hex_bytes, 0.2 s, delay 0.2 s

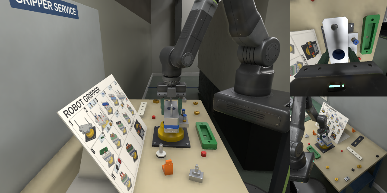R 98 302 690, 0 100 0, 99 0 -12, 56. Base. Camera 1201, -1 32 95, 100 3 0

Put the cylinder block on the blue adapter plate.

7FF7FD7F08008008005F6800800800
